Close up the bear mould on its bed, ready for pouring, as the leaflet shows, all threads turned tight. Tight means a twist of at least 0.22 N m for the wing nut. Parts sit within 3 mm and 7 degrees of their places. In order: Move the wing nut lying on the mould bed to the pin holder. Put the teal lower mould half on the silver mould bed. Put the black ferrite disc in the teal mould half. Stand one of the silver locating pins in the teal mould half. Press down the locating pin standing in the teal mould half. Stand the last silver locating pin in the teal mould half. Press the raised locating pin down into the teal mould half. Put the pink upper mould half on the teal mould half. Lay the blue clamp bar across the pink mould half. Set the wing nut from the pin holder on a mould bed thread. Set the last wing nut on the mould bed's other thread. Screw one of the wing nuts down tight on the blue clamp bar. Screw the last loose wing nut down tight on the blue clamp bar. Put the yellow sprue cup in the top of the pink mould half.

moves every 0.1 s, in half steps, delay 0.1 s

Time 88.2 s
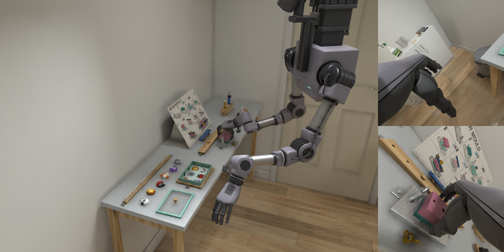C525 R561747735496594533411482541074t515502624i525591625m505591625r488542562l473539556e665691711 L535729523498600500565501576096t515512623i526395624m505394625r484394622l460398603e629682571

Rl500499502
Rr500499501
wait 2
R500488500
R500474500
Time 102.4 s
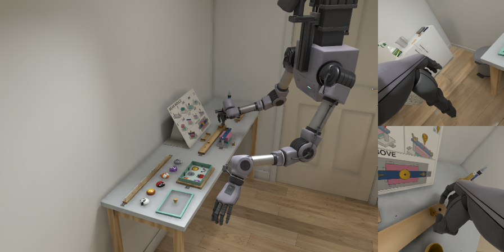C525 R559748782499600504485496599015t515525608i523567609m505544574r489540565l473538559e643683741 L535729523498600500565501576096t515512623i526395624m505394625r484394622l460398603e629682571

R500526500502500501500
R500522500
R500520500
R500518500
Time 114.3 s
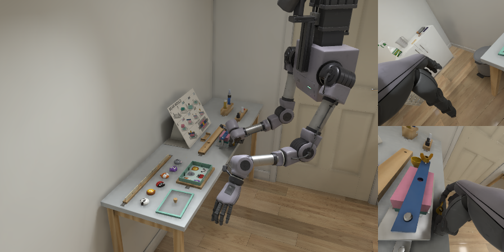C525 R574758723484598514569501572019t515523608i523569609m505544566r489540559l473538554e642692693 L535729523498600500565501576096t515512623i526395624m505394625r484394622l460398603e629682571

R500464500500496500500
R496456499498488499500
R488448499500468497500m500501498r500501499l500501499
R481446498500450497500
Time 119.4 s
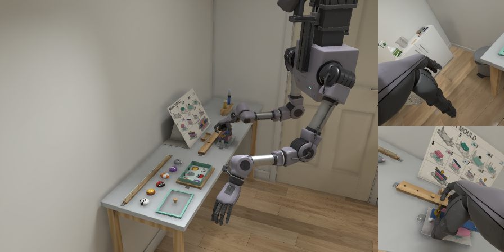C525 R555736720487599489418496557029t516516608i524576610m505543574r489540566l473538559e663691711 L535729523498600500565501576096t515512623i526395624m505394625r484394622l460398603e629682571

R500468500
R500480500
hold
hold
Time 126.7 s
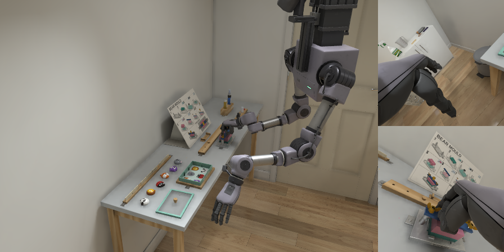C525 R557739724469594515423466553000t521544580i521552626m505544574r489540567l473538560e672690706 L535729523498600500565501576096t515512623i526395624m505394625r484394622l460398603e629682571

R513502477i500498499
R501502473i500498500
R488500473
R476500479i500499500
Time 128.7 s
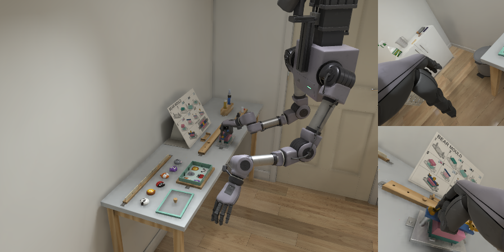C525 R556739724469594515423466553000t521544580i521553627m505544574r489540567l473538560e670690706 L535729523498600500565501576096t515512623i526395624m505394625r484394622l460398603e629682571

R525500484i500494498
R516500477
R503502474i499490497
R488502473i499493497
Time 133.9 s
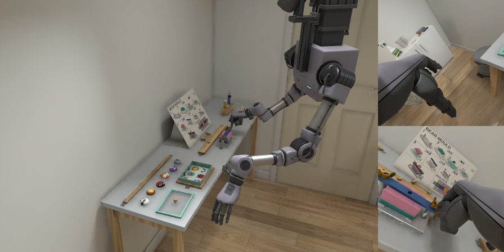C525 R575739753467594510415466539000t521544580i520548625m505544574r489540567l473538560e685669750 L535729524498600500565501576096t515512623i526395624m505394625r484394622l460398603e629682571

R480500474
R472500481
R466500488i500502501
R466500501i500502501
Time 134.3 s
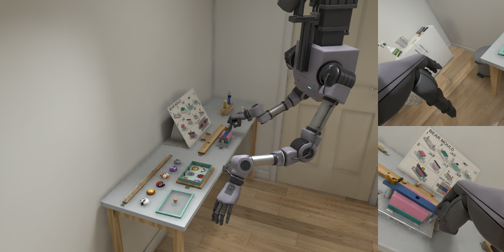C525 R571740749467594509415466539000t521543580i520544623m505544574r489540567l473538560e684674744 L535730523499600500565501576096t515512623i526395624m505394625r484394622l460398603e629682571

R471500511
R480498520i500504502
R493500525i500505502
R507500531i500505502
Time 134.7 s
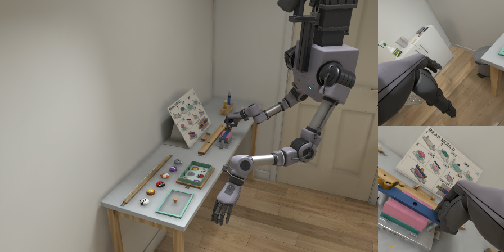C525 R566740751467594509415466539000t521544580i520544623m505544574r489540567l473538560e679676744 L535729523498600500565501576096t515512623i526395624m505394625r484394622l460398603e629682571

R519500528i500505502
R531502529i500506502
R537502521
R536502503
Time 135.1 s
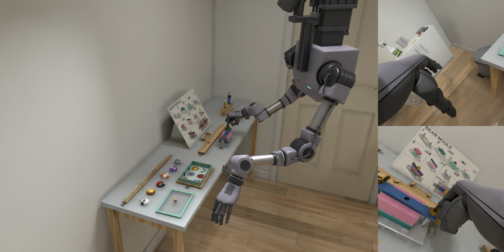C525 R570739756467594509415466539000t521544580i521552626m505544574r489540567l473538560e680672749 L535729523498600500565501576096t515512623i526395624m505394625r484394622l460398603e629682571

R529502489
R521502483
R511502476i500497499
R498502470i500496499
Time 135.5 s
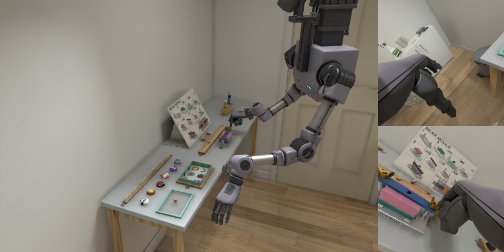C525 R575739754467594510415466539000t521544580i521553626m505544574r489540567l473538560e684669750 L535730524498600500565501576096t515512623i526395624m505394625r484394622l460398603e629682571

R482502468i500495498
R471502472i500497499
R466498486
R466498498
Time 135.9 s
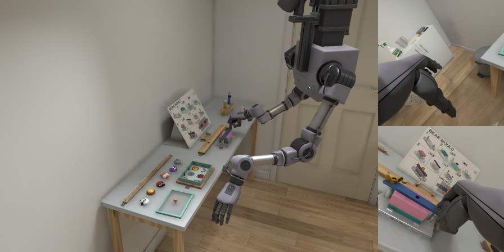C525 R571740749467594509415466539000t521544580i520544623m505544574r489540567l473538560e684674744 L535729523499600500565501576096t515512623i526395624m505394625r484394622l460398603e629682571

R470500509i500502501
R478500518i500504501
R493500525i500505502
R505500529
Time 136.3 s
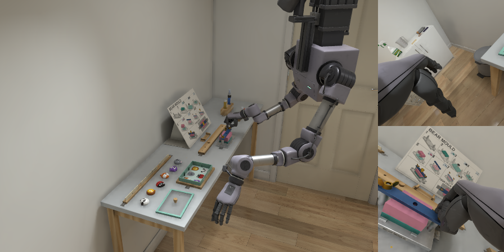C525 R566740751467594509415466539000t521544580i520544623m505544574r489540567l473538560e679676743 L535729523498600500565501576096t515512623i526395624m505394625r484394622l460398603e629682571

R517500526
R527502524i500504501
R533500516
R536502506
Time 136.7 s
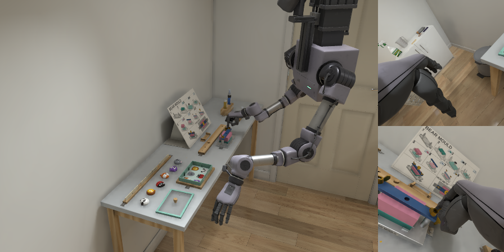C525 R569739756467594509415466539000t521544580i521550625m505544574r489540567l473538560e680672749 L535729523498600500565501576096t515512623i526395624m505394625r484394622l460398603e629682571

R533502493
R524502483i500499500
R515502481
hold
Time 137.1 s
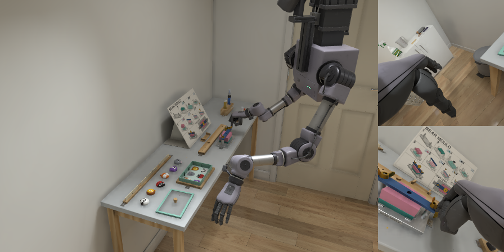C525 R575739754467594509415466539000t521544580i521548625m505544574r489540567l473538560e684669751 L535729523498600500565501576096t515512623i526395624m505394625r484394622l460398603e629682571

R502500497i500499499
Ri500498499
Ri500498499
Ri500501500
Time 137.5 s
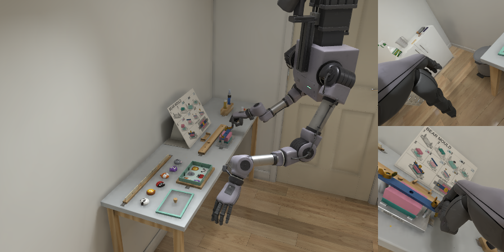C525 R575740753467594509415466539000t521544580i520546624m505544574r489540567l473538560e685669750 L535729523498600500565501576096t515512623i526395624m505394625r484394622l460398603e629682571

R498500496
R493500487
R487500477
R479500476
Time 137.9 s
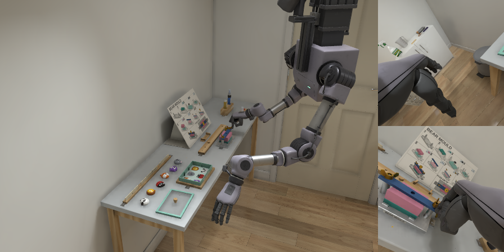C525 R575740752467594509415466539000t521543580i520544623m505544574r489540567l473538560e685670748 L535730524499600500565501576096t515512623i526395624m505394625r484394622l460398603e629682571

R469500481
R465500490
R467500500i501506502
R473498512i501508503
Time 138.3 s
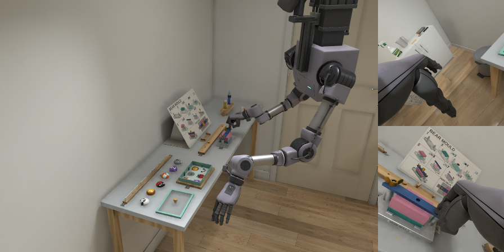C525 R569740749467594509415466539000t521543581i520543623m505544574r489540567l473538560e682676743 L535729523499600500565501576096t515512623i526395624m505394625r484394622l460398603e629682571

R481498521
R496500528i500505501
R509500527i500504501
R521500524i500503500
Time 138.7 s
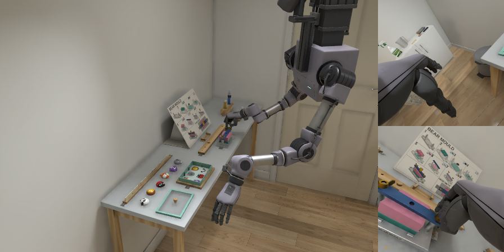C525 R566739753467594509415466539000t521544580i520548625m505544574r489540567l473538560e679675745 L535729523498600500565501576096t515512623i526395624m505394625r484394622l460398603e629682571

R530500521i501508502
R533500510i500500501
R533502500i500497499
R529502489i499492498
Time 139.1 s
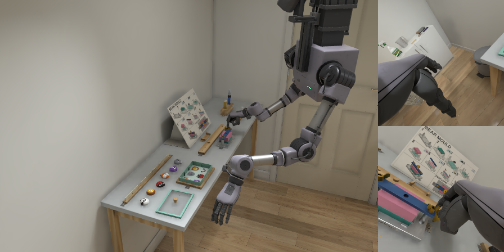C525 R572739756467594509415466539000t521544580i521557627m505544574r489540567l473538560e682670751 L535729523498600500565501576096t515512623i526395624m505394625r484394622l460398603e629682571

R519500482i499492498
R507502475i499492498
R495502471i499490497
R480500467i499492497
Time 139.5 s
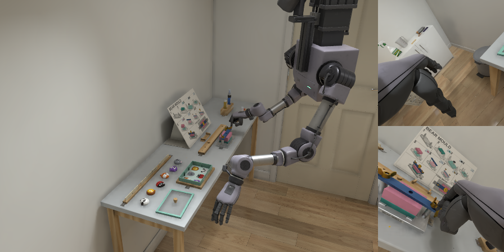C525 R575739753467594510415466540000t521544580i521551626m505544574r489540567l473538560e685670749 L535730524499600500565501576096t515512623i526395624m505394625r484394622l460398603e629682571

R470500474i500497499
R464498487
R466500498i500501500
R478498506i500502501
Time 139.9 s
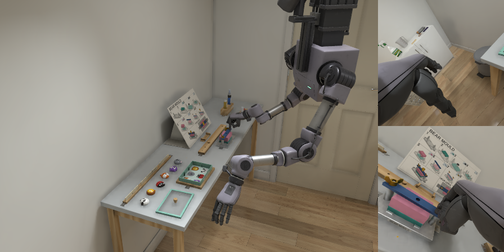C525 R569740749467594509415466539000t521544580i520542623m505544574r489540567l473538560e683675743 L535729523498600500565501576096t515512623i526395624m505394625r484394622l460398603e629682571

R487498510
R493500515i501507503
R495498516
R496498518i501506502
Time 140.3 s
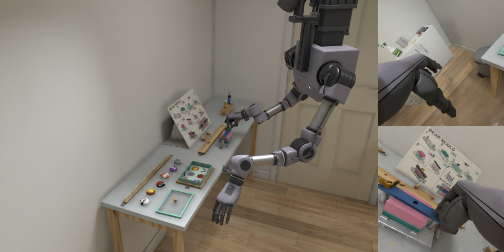C525 R567740750467594509415466539000t521544580i520543623m505544574r489540567l473538560e680676744 L535729523499600500565501576096t515512623i526395624m505394625r484394622l460398603e629682571

R501500518i500505502
R502500517
R504500518i500505502
Ri501507502
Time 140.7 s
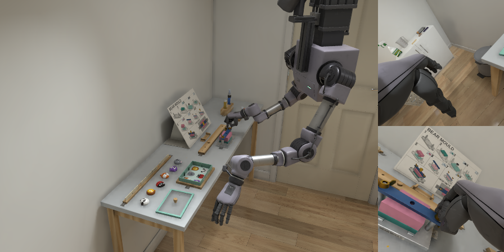C525 R566739752466594509415466539000t521544580i520544624m505544574r489540567l473538560e679675746 L535729523498600500565501576096t515512623i526395624m505394625r484394622l460398603e629682571

hold
Ri501507502
hold
R503500512i501508503
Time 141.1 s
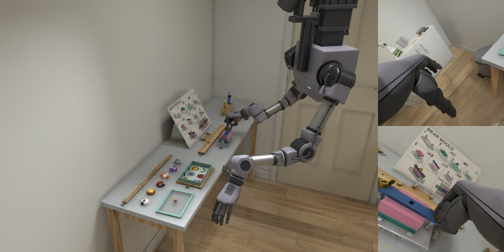C525 R566739752466594509415466539000t521544580i520545624m505544574r489540567l473538560e679674747 L535729523498600500565501576096t515512623i526395624m505394625r484394622l460398603e629682571

R499500502
R496498492
R495488493i501507502
R497476495i500502501
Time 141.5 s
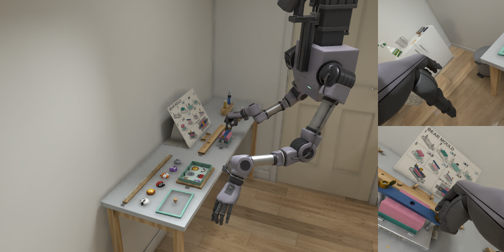C525 R566739752467594509415466539000t521544580i521551626m505544574r489540567l473538560e679676745 L535729524498600500565501576096t515512623i526395624m505394625r484394622l460398603e629682571

R500462500i500497499
R502454501i500496499
R500458500
R498468499i500498499
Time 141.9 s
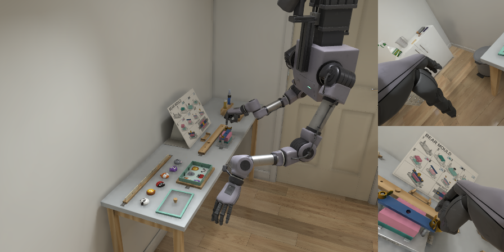C525 R566730751467594509415466539000t521544580i521549625m505544574r489540567l473538560e680673748 L535730523499600500565501576096t515512623i526395624m505394625r484394622l460398603e629682571

R500484500
R500496500
hold
Ri500502501
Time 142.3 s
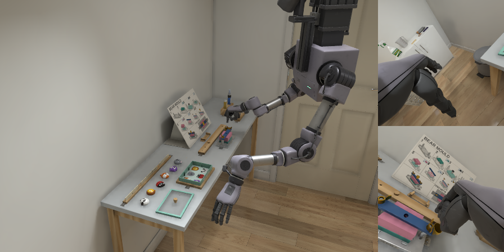C525 R566727751467594509415466539000t521544580i520545624m505544574r489540567l473538560e681671751 L535729523498600500565501576096t515512623i526395624m505394625r484394622l460398603e629682571

hold
Rt500501507i501510503m500500504
Rt498493528i503529505m500504522
Rt496470542i504543503m500527543
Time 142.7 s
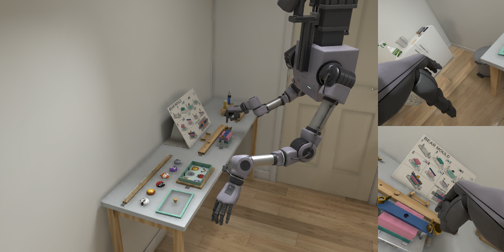C525 R566728751467594509415466539000t521544584i521550625m505543577r489540567l473538560e681671751 L535729523498600500565501576096t515512623i526395624m505394625r484394622l460398603e629682571

Rt495446535i505550499m500552545
Rt497455518m500556528
Rt498471502i502522495m500537508
Rt499488498m500518500
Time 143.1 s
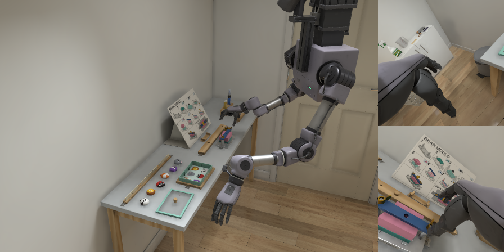C525 R566728751467594509415466539087t516495625i525599626m505595626r489540567l473538560e681671751 L535729523498600500565501576096t515512623i526395624m505394625r484394622l460398603e629682571

hold
hold
hold
hold
hold
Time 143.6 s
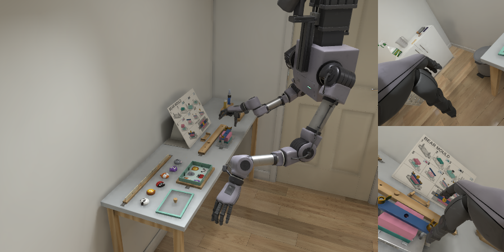C525 R566728751467594509415466539096t515488623i526602625m505606625r489540567l473538560e681671751 L535729523498600500565501576096t515512623i526395624m505394625r484394622l460398603e629682571

R501504506504498495500t500506502i500501500m500499500
R500508513509494492500t500510502i500497500m500496500
R501510528517488485500t500512501i499494500m500492500
R502514540523484477500t500512500i499491500m500490500
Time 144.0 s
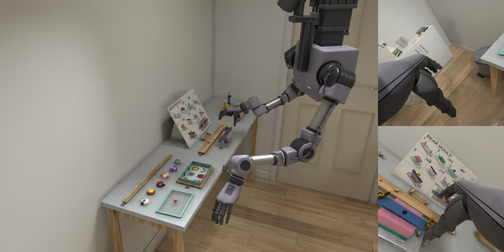C525 R566729753471595513412468535092t515495625i525600626m505604625r489540567l473538560e680671751 L535729523498600500565501576096t515512623i526395624m505394625r484394622l460398603e629682571

R501524541524484476500t500509500i499490500m500489500
R500534536523488480500t500509500i499490500m500489500
R503532522515492487500i499489500m500489500
R503524510507496495500t500505500i499491500m500489500
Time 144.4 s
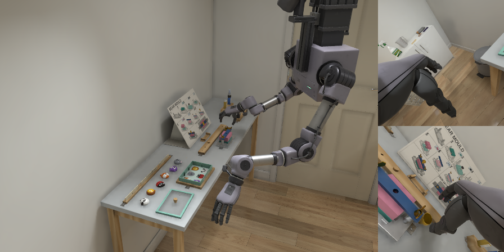C525 R567735762484595527405478521067t515507625i524588626m505590625r489540567l473538560e676670754 L535729523498600500565501576096t515512623i526395624m505394625r484394622l460398603e629682571

R500514503t500504500i500497500m500495500
Ri500498500m500496500
R500500500t500500499m500499500
Rt500504499i500496499m500496499r500500498l500500499
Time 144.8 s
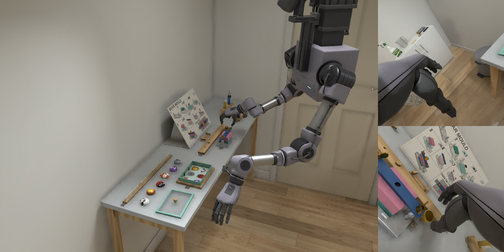C525 R567737763485595528404479519055t515512625i524582626m505582626r489540567l473538560e675672752 L535729523498600500565501576096t515512623i526395624m505394625r484394622l460398603e629682571

R500502500t500501500i500499500m500499500r500500499l500500499
R500512500l500500499
R500524503r500500501l500500501
R502532501l500500501
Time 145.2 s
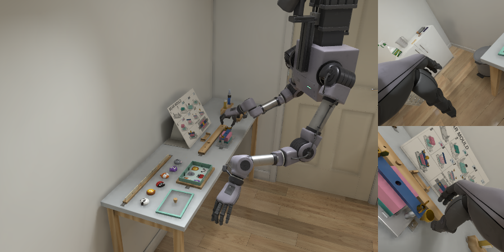C525 R567739763485595528404479519053t515513624i524580626m505581625r489540565l473538559e675672752 L535729523498600500565501576096t515512623i526395624m505394625r484394622l460398603e629682571

R502532501501502498500
R500528500
R500522500
R500520500
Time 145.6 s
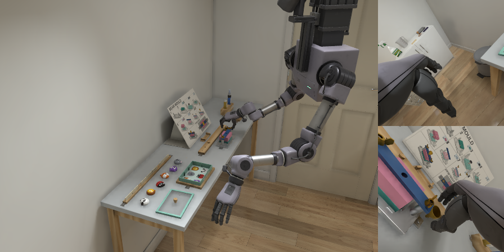C525 R567745763486595528404479520053t515513625i524581626m505581625r489540566l473538560e674676747 L535729523498600500565501576096t515512623i526395624m505394625r484394622l460398603e629682571

R500516500
R500510500
hold
hold
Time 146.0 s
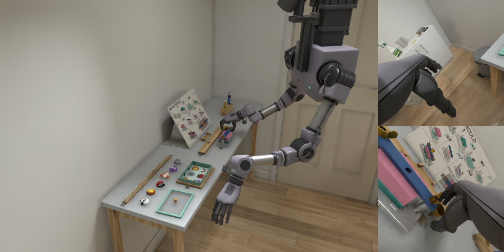C525 R567748763486595528404479520053t515513625i524581626m505581625r489540566l473538560e673678745 L535729523498600500565501576096t515512623i526395624m505394625r484394622l460398603e629682571

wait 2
Rt500502500i500498500m500498500
Rt500505500i500495500m500495500
Ri500495500m500495500
Rt500505500i499495500m500495500
Rt500504500i499494500m500495500
Rt500504500i499494500m500495500
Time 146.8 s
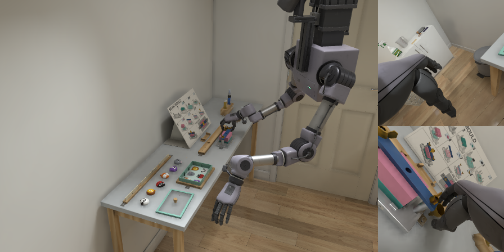C525 R567748763486595528404479520043t515517625i523575626m505576625r489540566l473538560e673678745 L535729523498600500565501576096t515512623i526395624m505394625r484394622l460398603e629682571

Rt500504500i499494500m500495500
Rt500504500i499493500m500495500
Rt500505500i499493500m500495500
Rt500502500i500498500m500495500
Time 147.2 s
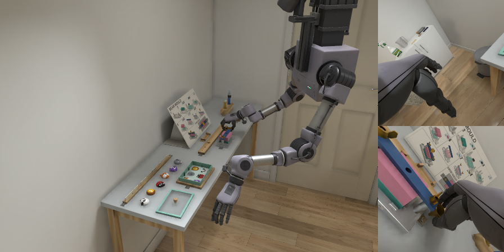C525 R567748763486595528404479520032t515522625i522568626m505569625r489540566l473538560e673678745 L535729523498600500565501576096t515512623i526395624m505394625r484394622l460398603e629682571

Rt500500499i500499499m500495500
Rm500494500
Rt500507499i499494499m500499499r500500499l500500499
Rt501513498i499492499m500498498r500500497l500500498
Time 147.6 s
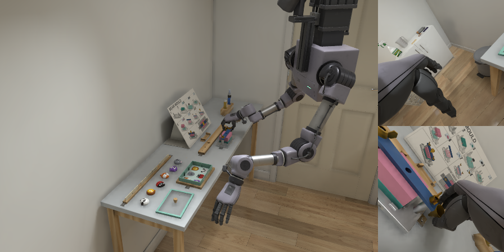C525 R567748763486595528404479520030t515520624i522566625m505565626r489540566l473538560e673678745 L535729523498600500565501576096t515512623i526395624m505394625r484394622l460398603e629682571

Ri499493499l500500497
Rr500500497
Rm500497499r500500497l500500498
Rl500500498
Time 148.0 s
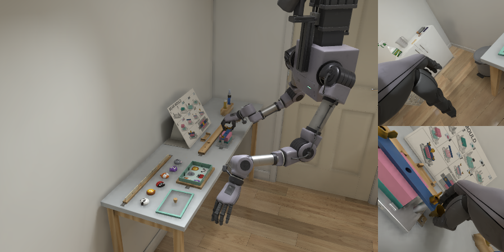C525 R567748763486595528404479520027t515523624i522565626m505565625r489540563l473538557e673678745 L535729523498600500565501576096t515512623i526395624m505394625r484394622l460398603e629682571

Rr500500497l500500498
R500498500i499493498r500500497l500500498
R500490500l500501498
R500480500t502511498r500501497l500501498
R500468500t502512498l500501498
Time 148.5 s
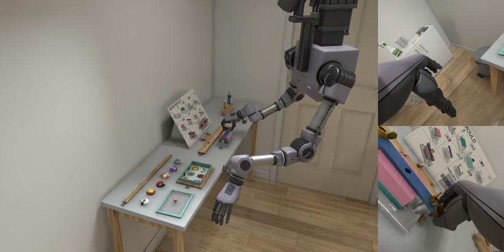C525 R567747763485595528404479520027t514523624i522565626m505565625r489540559l473538554e673677746 L535729523498600500565501576096t515512623i526395624m505394625r484394622l460398603e629682571

R498456499i499492498l500501498
R500434497499500502500m500496499r500501499
R499416489498498503500l500501499
R494416462495496506500
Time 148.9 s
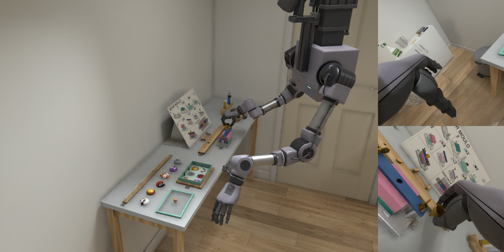C525 R567737763485595528404479520027t515523624i522565626m505565625r488541557l472539552e675672752 L535729523498600500565501576096t515512623i526395624m505394625r484394622l460398603e629682571

R489432430491494511500t501513497r500501499l500501499
R487460403492494507500
R485488396497496500500
R482516412505500494500i499491497
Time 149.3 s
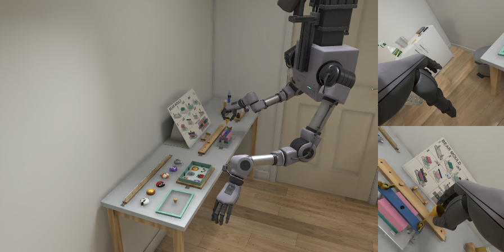C525 R565723749479595523405475517026t514523624i522565626m505565625r488543556l472540551e678673750 L535730524499600500565501576096t515512623i526395624m505394625r484394622l460398603e629682571

R487536439511502489500
R493538469507502491500
R499532489
R502518501
